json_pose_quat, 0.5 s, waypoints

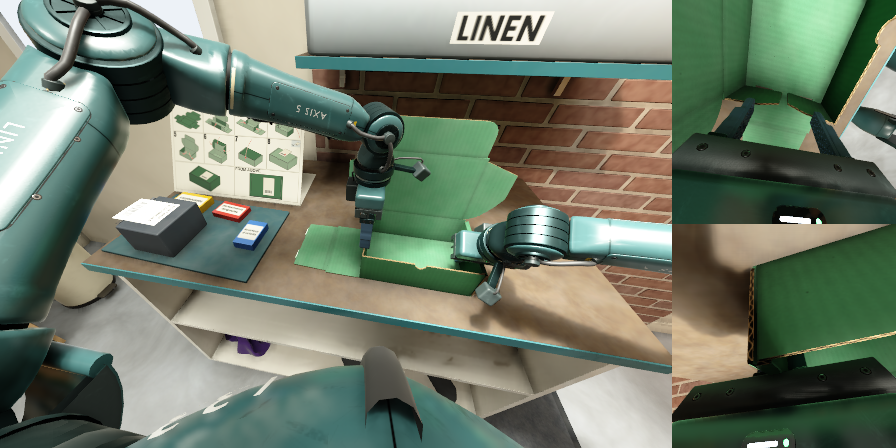R 471 -208 22, 52 0 -86, 4 100 2, 10. L 468 11 81, 3 -1 -100, -100 1 -3, 79. Base. Head 10 42. Camera 108 16 407, 73 13 -67, 17 -99 0
{"right": {"position": [0.471, -0.208, 0.022], "rotation": [0.268, 0.020, 0.963, 0.003], "gripper": 0.010}, "left": {"position": [0.468, 0.011, 0.081], "rotation": [0.005, -0.703, 0.711, -0.013], "gripper": 0.079}, "base": [0.000, 0.000, 0.000], "head": [0.173, 0.733]}

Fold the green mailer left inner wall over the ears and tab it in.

{"right": {"position": [0.475, -0.217, 0.015], "rotation": [0.278, 0.022, 0.960, -0.001], "gripper": 0.000}, "left": {"position": [0.464, 0.053, 0.104], "rotation": [0.000, -0.542, 0.840, -0.016], "gripper": 0.057}}
